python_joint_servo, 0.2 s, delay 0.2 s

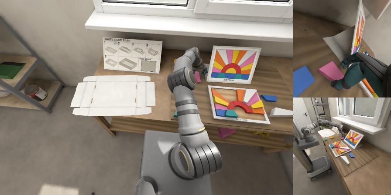R joints -20 69 -47 61 8 53 77, 617 -135 44, 0 0 -100, 17 -99 0, 48, tips 13 9 105, 18 69 106, 4 70 105. Torso joints 475. Base. Camera 7 166 691, 51 5 -86, 10 -100 0
arm.servo_j([-0.350, 1.206, -0.826, 1.059, 0.148, 0.917, 1.346])
arm.gripper.move(0.048)
arm.move_thumb(0.013, 0.009, 0.105)
arm.move_index(0.018, 0.069, 0.106)
arm.move_middle(0.004, 0.070, 0.105)
torso.move(0.475)
base.move(0.000, 0.000, 0.000)

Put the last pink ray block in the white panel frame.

arm.servo_j([-0.344, 1.244, -0.816, 1.052, 0.153, 0.889, 1.365])
arm.gripper.move(0.049)
arm.move_thumb(0.013, 0.008, 0.105)
arm.move_index(0.018, 0.070, 0.106)
